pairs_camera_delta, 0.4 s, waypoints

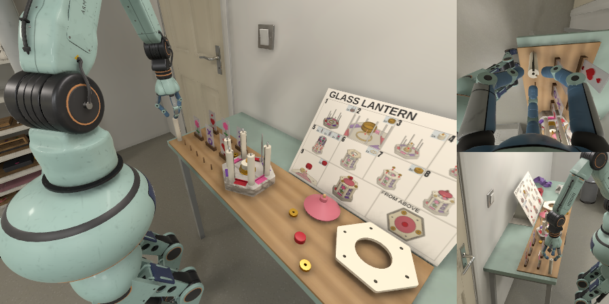R -232 -164 902, 7 82 57, 100 -8 -2, 35, tips 0 -26 146, 22 12 146, -22 13 146. Base. Camera 513, -7 -81 -58

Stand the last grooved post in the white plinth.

position x=+2 y=+14 z=+9 rotation rx=+0.1 ry=-0.1 rz=+0.0 grip=+1 thumb thumb_x=+0 thumb_y=+0 thumb_z=+0 index index_x=+0 index_y=+0 index_z=+0 middle middle_x=+0 middle_y=+0 middle_z=+0
